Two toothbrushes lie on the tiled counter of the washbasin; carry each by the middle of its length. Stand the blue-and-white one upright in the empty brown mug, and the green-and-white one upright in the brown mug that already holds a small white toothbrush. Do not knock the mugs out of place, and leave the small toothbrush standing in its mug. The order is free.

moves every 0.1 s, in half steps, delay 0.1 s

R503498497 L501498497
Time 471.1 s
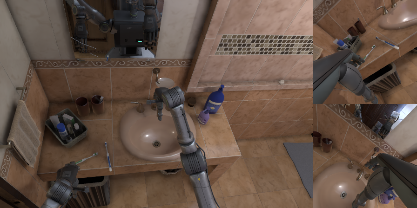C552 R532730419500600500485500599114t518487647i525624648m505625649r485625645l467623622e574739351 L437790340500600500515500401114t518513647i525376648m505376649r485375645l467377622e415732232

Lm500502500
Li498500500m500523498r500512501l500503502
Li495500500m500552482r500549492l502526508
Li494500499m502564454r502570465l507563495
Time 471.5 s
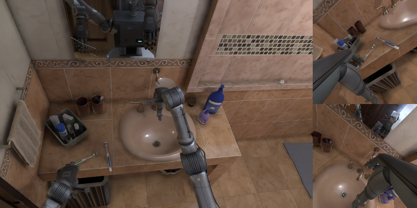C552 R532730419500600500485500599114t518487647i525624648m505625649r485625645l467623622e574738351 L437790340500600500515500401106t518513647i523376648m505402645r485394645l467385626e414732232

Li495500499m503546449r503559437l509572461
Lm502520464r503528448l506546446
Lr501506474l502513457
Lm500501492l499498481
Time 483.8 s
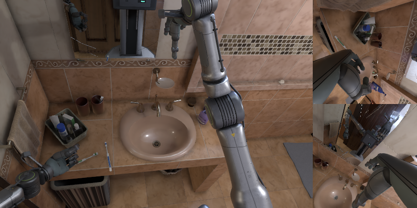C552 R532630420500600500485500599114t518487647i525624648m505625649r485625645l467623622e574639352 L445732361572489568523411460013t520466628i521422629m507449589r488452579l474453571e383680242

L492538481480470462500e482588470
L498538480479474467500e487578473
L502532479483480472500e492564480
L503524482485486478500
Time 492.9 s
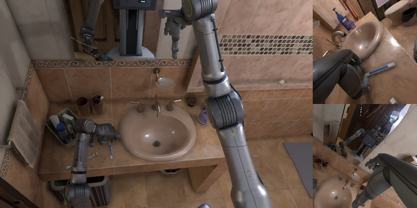C552 R532630420500600500485500599114t518487647i525624648m505625649r485625645l467623622e574639352 L470804403500600500408500461013t520466628i521422629m507449589r488452579l474453571e444782320

L502512499
L502512499
L501514497
L501514497
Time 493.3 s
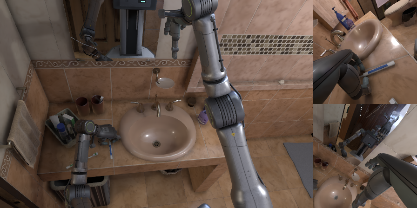C552 R532630420500600500485500599114t518487647i525624648m505625649r485625645l467623622e574639352 L470807403500600500408500461013t520466628i521422629m507449589r488452579l474453571e445783319

L501514497
L501496497
Li499500502
hold
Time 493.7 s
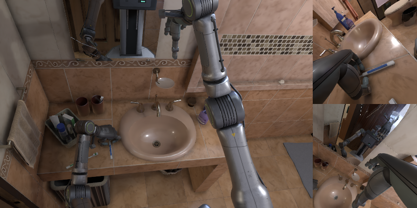C552 R532630420500600500485500599114t518487647i525624648m505625649r485625645l467623622e574639352 L470807403500600500408500461012t520466628i521423629m507449589r488452579l474453571e445783319

hold
hold
hold
hold
L499500498t500499500i500502501
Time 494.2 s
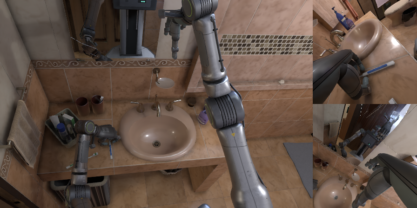C552 R532630420500600500485500599114t518487647i525624648m505625649r485625645l467623622e574639351 L470807403500600500408500461012t520466628i521423630m507449588r488452579l474453571e445783319

Lt500495500i500505500
hold
Li501506500
L502500499i500505500
Li500505500
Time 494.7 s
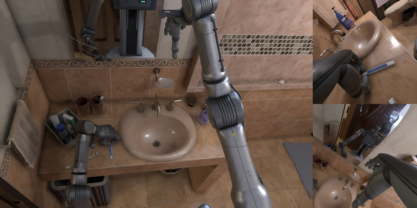C552 R532630420500600500485500599114t518487647i525624648m505625649r485625645l467623622e574639351 L470807403500600500408500461004t520461628i521429630m507449588r488452579l474453571e445783319

Lt500498500i500505500
Lt500497500i500505500
Lt500499500i500502500
Lt500498498i500502498m500499499r500500499l501500499
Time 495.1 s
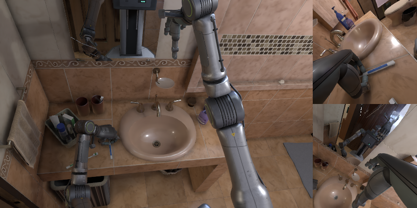C552 R532630420500600500485500599114t518487647i525624648m505625649r485625645l467623622e574639351 L470807403500600500408500461002t520460629i522432630m507449588r488452579l474453571e445783319

Lt501496497i501504497m500500497r500500497l501500497
Lt501494497i501505497m500500496r500500496
L501496497m500500496l501500497
L501490497i501506498m500500496r500500497l501499497
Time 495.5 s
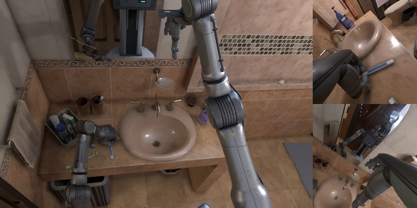C552 R532630420500600500485500599114t518487647i525624648m505625649r485625645l467623622e574639351 L470807403500600500408500461000t521458627i522433629m507448584r488452575l475453568e445783319

L501480497t500495498m500500496r500500497
L502468499m500500496r500500497l500500497
L504456499t500494498i501506497m500500496r500499497l500500497
L504440499
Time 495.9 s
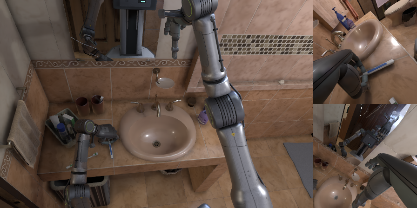C552 R532630420500600500485500599114t518487647i525624648m505625649r485625645l467623622e574639352 L470802403500600500408500461000t521459628i522433630m508448579r489452571l475453564e444782320

L503432497m500500497r500499497l500499497
L501444497
Lm500499497r499499497l500499498
hold
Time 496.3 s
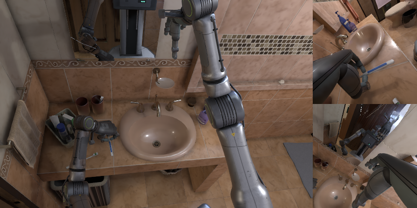C552 R532630420500600500485500599114t518487647i525624648m505625649r485625645l467623622e574639352 L470795403500600500408500461000t521458628i522433630m508448576r488451569l474452562e442779323

hold
Lm500499499r500498499l500499499
hold
L496484508506496505500
L486462523517492514500
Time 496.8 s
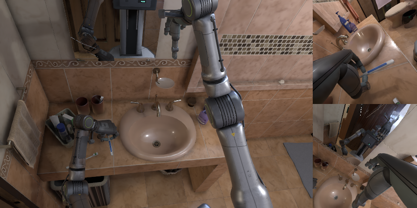C552 R532630420500600500485500599114t518487647i525624648m505625649r485625645l467623622e574639352 L470794403499600501408500461001t521458628i522433630m508446574r488449567l474450560e442779323

L474444537525486521500
L465438549532482528500
L458440553534478529500
L455442556534476529500
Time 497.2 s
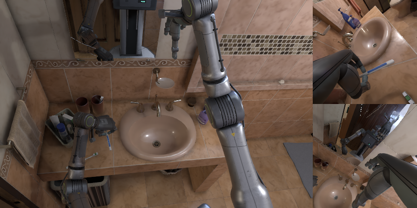C552 R532630420500600500485500599114t518487647i525624648m505625649r485625645l467623622e574639352 L463785412484597517413494451001t521458628i522433630m508446574r488449567l474450560e441776325

L451442557534476529500
L447442558534476529500
L446442561536476529500
L444440561537476531500
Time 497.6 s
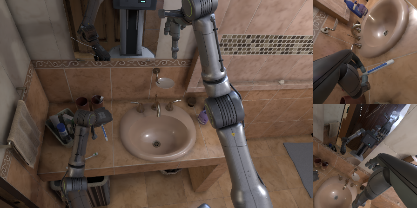C552 R532630420500600500485500599114t518487647i525624648m505625649r485625645l467623622e574639352 L454777421469590529420492440001t521458628i522433630m508446574r488449567l474450560e441774327

L444438563537476531500
L445436565535476533500
L445436567535476533500
L448438568535478533500
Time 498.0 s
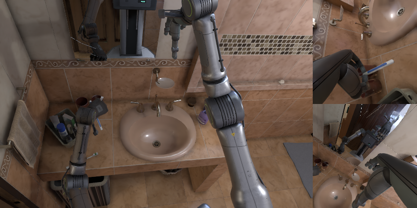C552 R532630420500600500485500599114t518487647i525624648m505625649r485625645l467623622e574639352 L443765434448575541432492427001t521458628i522433630m508446574r488449567l474450560e443772330

L450438568535478533500
L451440565535478533500
L451444563535476531500
L449448560535476531500
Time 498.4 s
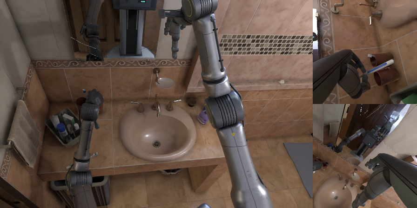C552 R532630420500600500485500599114t518487647i525624648m505625649r485625645l467623622e574639352 L434755445431557545443496418001t521458628i522433630m508446574r488449567l474450560e447770333

L449452558535476533500
L448458554533476534500
L449468551534478536500
L448476550532480536500
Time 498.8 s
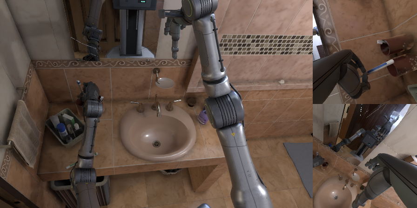C552 R532630420500600500485500599114t518487647i525624648m505625649r485625645l467623622e574639352 L425749453419538544453502412001t521458628i522433630m508446574r488449567l474450560e451769336

L452492548532482536500
L459512544528488535500
L473524535522492529500
L486520521
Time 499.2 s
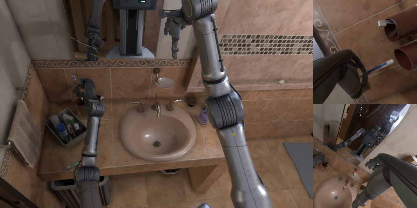C552 R532630420500600500485500599114t518487647i525624648m505625649r485625645l467623622e574639352 L417748461410514540460509409001t521458628i522433630m508446574r488449567l474450560e455770337

Lt501495498i502507496r500500499
hold
L504500499501502502500
hold
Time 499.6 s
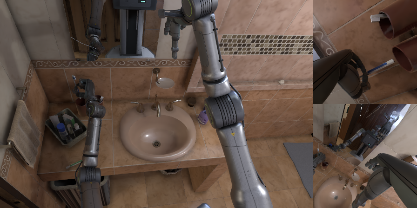C552 R532630420500600500485500599114t518487647i525624648m505625649r485625645l467623622e574639352 L416749462409511541460509409001t521459628i523433630m508446574r488449566l474450560e455771336

hold
L501530497498500501500
L499560498
L499580496497500499500
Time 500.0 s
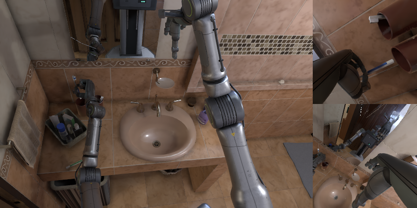C552 R532630420500600500485500599114t518487647i525624648m505625649r485625645l467623622e574639352 L416753462409511541460508409001t521459628i523433630m508446574r488449566l474450560e456772336

L501576497
L501570497
L503564497
L501558497
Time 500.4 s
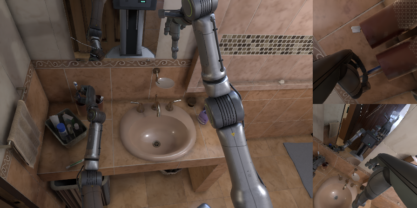C552 R532630420500600500485500599114t518487647i525624648m505625649r485625645l467623622e574639351 L416765462410512541460508409001t521459628i523433630m508446574r488449566l474450560e457776333

L501552497
L501538497
L503528497t500496499i500505497
Lt500499500i500502499
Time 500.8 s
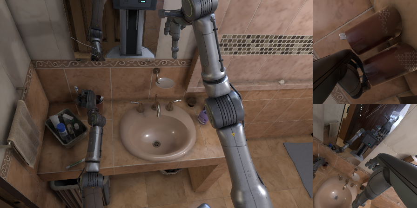C552 R532630420500600500485500599114t518487647i525624648m505625649r485625645l467623622e574639351 L416773462410512541460508409001t521459628i523433630m508446574r488449566l474450560e459778332

Lt500501500i500499500
hold
Li500499500
Lt500501500i500499500
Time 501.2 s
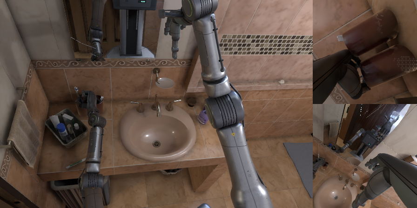C552 R532630420500600500485500599114t518487647i525624648m505625649r485625645l467623622e574639351 L416774462410512541460508409003t521460628i523432630m508446574r488449566l474450560e459778332

Lt500503500i500497500
L501496497t500508500i499491499m500501504r500502503l501502502
Lm500502508r500501505l500502504
Lt500503500m500502509r500504506l501502507
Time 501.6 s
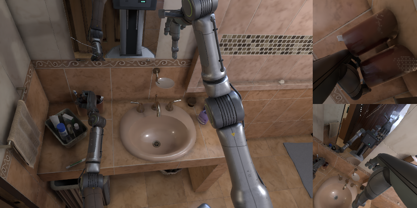C552 R532630420500600500485500599114t518487647i525624648m505625649r485625645l467623622e574639351 L416774462410512541460508409013t521467628i522424629m508448578r488451569l474452562e459778332

Li499498500m500501508r500501507
Lm500500506
Lt500499500r500499504l500500502
Lm500499502l500500502
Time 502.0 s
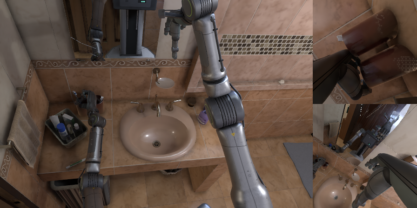C552 R532630420500600500485500599114t518487647i525624648m505625649r485625645l467623622e574639351 L416774462410512541460508409013t521466628i521423629m508449587r488452576l474453568e459778332

Lr500500502l500500502
Lm500500501l500500502
Lr500501501
Ll501501501
Lr500500501
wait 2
L518472490
L538452480
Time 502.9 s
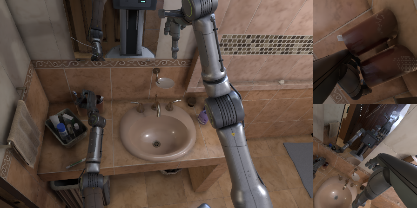C552 R532630420500600500485500599114t518487647i525624648m505625649r485625645l467623622e574639351 L416774461410512541460508409013t521466628i521423629m508448588r489452579l475454571e459778332

L567442465505500494500
L588452447508502485500
L603476428513502475500
L607498412517500467500
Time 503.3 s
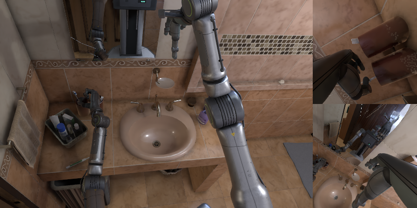C552 R532630420500600500485500599114t518487647i525624648m505625649r485625645l467623622e574639351 L426767456411515542459512409013t521466628i521422629m508448588r489452579l475454571e464784328

L600514398519496461500
L588518387518490457500
L571518379513484454500
L554520377507478454500
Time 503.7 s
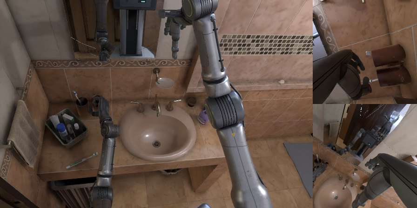C552 R532630420500600500485500599114t518487647i525624648m505625649r485625645l467623622e574639351 L442769440415530543465529411013t521466628i521422629m508448588r489452579l475454571e476795316

L534522381500472458500
L516524388491466463500
L495526403480462470500
L480526414474460477500
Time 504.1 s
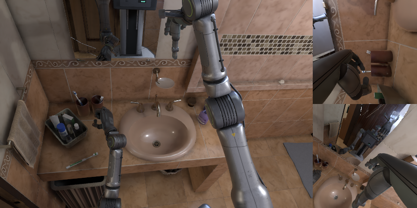C552 R532630420500600500485500599114t518487647i525624648m505625649r485625645l467623622e574639351 L447774421418549531486534407013t521466628i521422629m508448588r489452579l475454571e485800310

L468528418471460482500
L463532415471460482500
L465540400482462476500
L473548387493462471500
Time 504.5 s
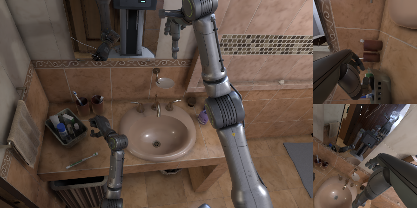C552 R532630420500600500485500599114t518487647i525624648m505625649r485625645l467623622e574639351 L443780407421561506508520402013t521466628i521422629m508448588r489452579l475454571e484800310

L482556374503464468500
L489558371504462467500
L488558380499462469500
L483556397491460471500
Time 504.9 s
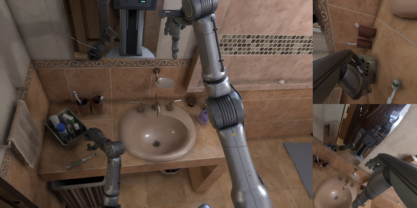C552 R532630419500600500485500599114t518487647i525624648m505625649r485625645l467623622e574639351 L440789387433574492530517406013t521466628i521422629m508448588r489452579l475454571e483805300

L472552425481462479500
L470546451474468485500
L475530474477478493500
hold
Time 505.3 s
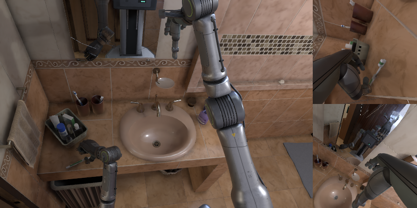C552 R532630420500600500485500599114t518487647i525624648m505625649r485625645l467623622e574639351 L436798375445579473549504413013t521466628i521422629m508448588r489452579l475454571e476805300

hold
L501498497
hold
hold
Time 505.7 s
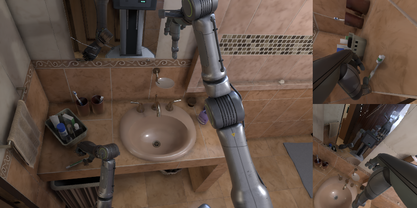C552 R532630420500600500485500599114t518487647i525624648m505625649r485625645l467623622e574639351 L435799373447579468552500414013t521466628i521422629m508448588r489452579l475454571e475805300

hold
hold
L502498499
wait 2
L502502499
L502506499
L501510497
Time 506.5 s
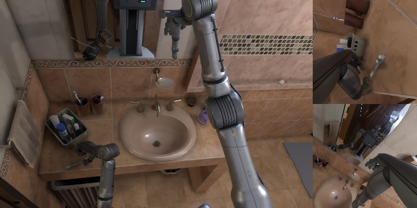C552 R532630420500600500485500599114t518487647i525624648m505625649r485625645l467623622e574639351 L435800374447579468552500414013t521466628i521422629m508448588r489452579l475454571e476805300

L501512497
L501512497502498499500
L502512499
L502512499
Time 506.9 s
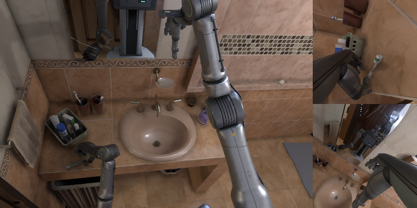C552 R532630420500600500485500599114t518487647i525624648m505625649r485625645l467623622e574639351 L435802374447579468552500415013t521466628i521422629m508448588r489452579l475454571e476806299

L501514497500500500500
L501514497
L501514497
L502514499
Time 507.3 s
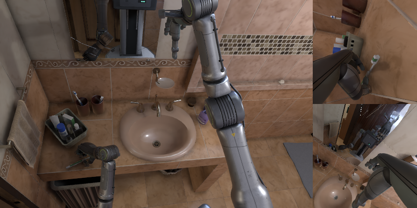C552 R532630420500600500485500599114t518487647i525624648m505625649r485625645l467623622e574639351 L435805374448579468552500415013t521466628i521422629m508448588r489452579l475454571e477806298

L502512499
L502512499
L501498497
Li500500501
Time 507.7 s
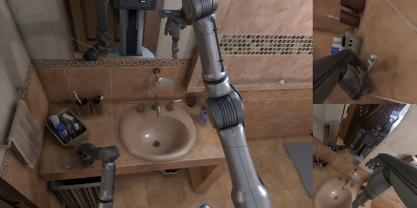C552 R532629419500600500485500599114t518487647i525624648m505625649r485625645l467623622e574639351 L436806374448579468552500415013t520466627i521422629m508448588r489452579l475454571e477807297

hold
hold
Li499500501
hold
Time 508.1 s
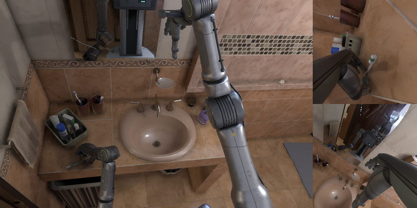C552 R532630420500600500485500599114t518487647i525624648m505625649r485625645l467623622e574639351 L436806374448579468552500415012t520466628i521423629m508448588r489452579l475454571e477807297

Lt501501501
hold
Lt501499500i500502500
Lt500496500i500505500
Li501505500
Lt500496500i501505500
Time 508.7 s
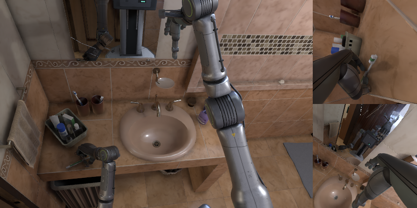C552 R532630420500600500485500599114t518487647i525624648m505625649r485625645l467623622e574639351 L435806374448579468552500415008t521463628i521426630m508449588r489452579l475454571e477806297

Li501505500
Li500505500
Lt500498500i500505500
Lt500497500i500505500
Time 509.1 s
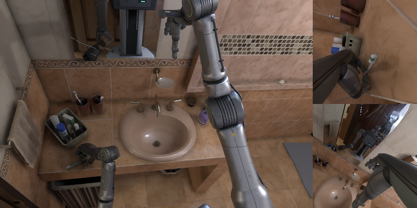C552 R532630420500600500485500599114t518487647i525624648m505625649r485625645l467623622e574639351 L435805374448579468552500415003t521460628i522431630m508449588r489452579l475454571e477806297

Lt500496500i501505500
Lt500500499i500501500
Lt500498498i500502498m500500499r500500499l500500499
Lt501496497i501504497m500500496r500500496l500500497
Lt501494497i501505497l501500497
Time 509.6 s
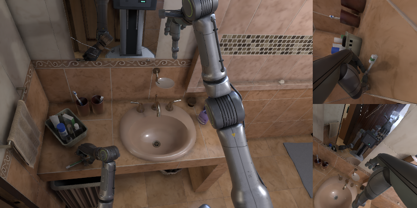C552 R532630420500600500485500599114t518487647i525624648m505625649r485625645l467623622e574639351 L435806374448579468552500415001t521459627i522433629m508448587r489452578l475454570e477807297

L502492499t501495498m500500496r500500496l501499497
L502482499i501505498m500500496r500500497l501499497
L502468499m500500496r500500497l501499497
L502454499t500498500i500503500m500500496r500500497l500500497
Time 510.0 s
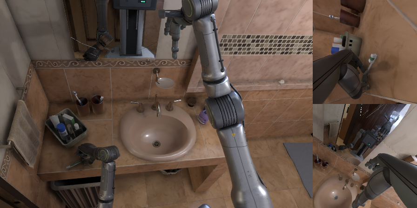C552 R532630420500600500485500599114t518487647i525624648m505625649r485625645l467623622e574639351 L435804374448579468552500415000t521459627i522433629m508448581r489452573l476453566e476806298

L501440497i500502500m500500497r499499497l500499498
L501434497i500502499m500499498
L501446497m500499500r499498499l500499500
L502468499
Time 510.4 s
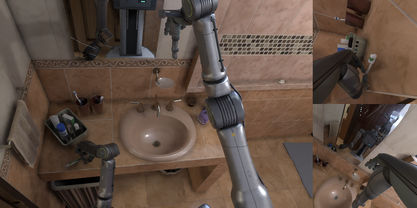C552 R532630420500600500485500599114t518487647i525624648m505625649r485625645l467623622e574639351 L435796374448579468552500415001t521459628i522433630m508448578r488451570l475452564e474803303

hold
hold
hold
hold
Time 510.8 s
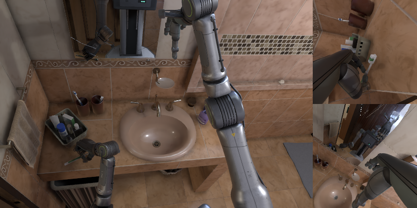C552 R532630420500600500485500599114t518487647i525624648m505625649r485625645l467623622e574639351 L435793374448579468552500415001t521459628i522433630m508447579r488450570l475452564e474803304

L507476515512490498500
L510456532524482497500
L513444548534474494500
L515446554537472493500
L515450556539470492500
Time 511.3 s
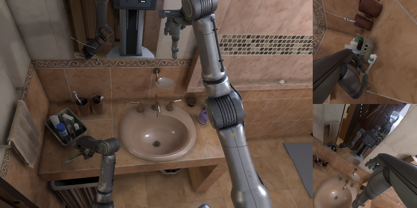C552 R532630420500600500485500599114t518487647i525624648m505625649r485625645l467623622e574639351 L437788379452584473560509421001t521459628i522433630m508447579r488450570l475452564e473799311

L516454558541470491500t500497498i500503498
L515456560541470491500t500496498m500500499r500499498l500500499
L515458560541472491500i501504498m500499497l500499498
L515458562541472491500t501495498i501505498r500499497
